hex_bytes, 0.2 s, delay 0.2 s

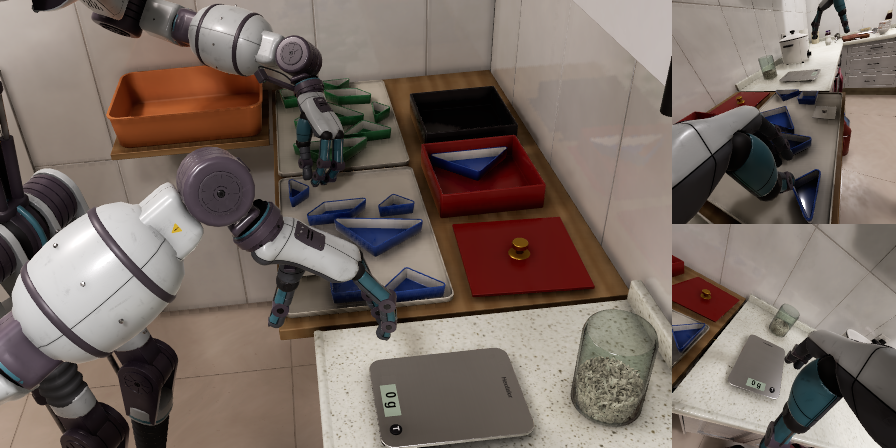R -49 662 718, 0 100 0, 100 0 -10, 119, tips 21 -14 152, 30 130 154, 6 130 155. L -95 801 1310, -20 94 -28, -69 7 72, 18, tips 21 -39 153, 34 -77 154, 9 -77 154. Base. Camera 864, -4 58 81, 100 6 0

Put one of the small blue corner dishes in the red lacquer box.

80080080080080080000080080080080080080080080080080981780680F7FE7E9DA7800800800800800800800800800800800800
